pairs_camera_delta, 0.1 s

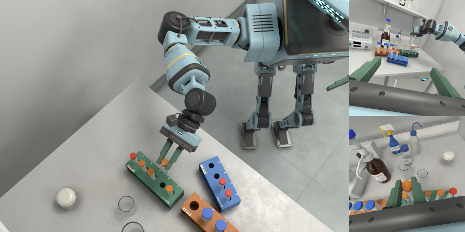R -29 138 980, -50 86 15, -80 -52 32, 21. L 521 -40 1034, -92 40 -6, -39 -83 40, 110. Camera 1175, -4 -47 -88

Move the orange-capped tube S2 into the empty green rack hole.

R: position x=-14 y=+23 z=+21 rotation rx=-0.1 ry=+0.0 rz=+0.0 grip=-5 | L: position x=+0 y=+0 z=+0
